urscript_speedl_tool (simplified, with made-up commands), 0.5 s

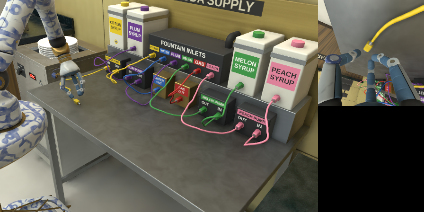R -337 599 1158, 39 84 -37, 73 -4 68, 21, tips 0 -35 146, 8 5 146, -9 5 147. Base. Camera 648, 2 49 87, 100 -4 0

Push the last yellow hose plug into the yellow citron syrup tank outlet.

speedl(in_tool([0.035, -0.004, 0.044, -0.01, -0.03, 0.01]), a=5)
rq_move(217)
set_thumb([0.000, 0.000, 0.000])
set_index([0.000, 0.000, 0.000])
set_middle([0.000, 0.000, 0.000])
set_base([0.000, 0.000, 0.000])
